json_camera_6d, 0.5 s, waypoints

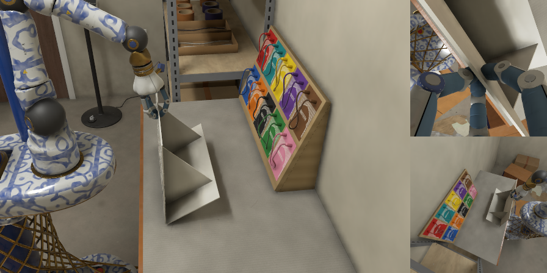R -151 -71 1292, 18 80 58, 59 38 -71, 0, tips 0 -6 145, 10 6 145, -6 3 145. Base. Camera 963, -1 -82 -57
{"arm": {"position": [-0.151, -0.071, 1.292], "rotation": [0.786, -0.468, 0.404, 0.592, 0.384, -0.708], "gripper": 0.000, "thumb": [0.000, -0.006, 0.145], "index": [0.010, 0.006, 0.145], "middle": [-0.006, 0.003, 0.145]}, "base": [0.000, 0.000, 0.000]}

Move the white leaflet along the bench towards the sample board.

{"arm": {"position": [-0.094, -0.063, 1.306], "rotation": [0.785, -0.473, 0.400, 0.592, 0.382, -0.709], "gripper": 0.010, "thumb": [0.000, 0.011, 0.134], "index": [-0.010, -0.006, 0.130], "middle": [0.016, -0.009, 0.129]}, "base": [0.000, 0.000, 0.000]}
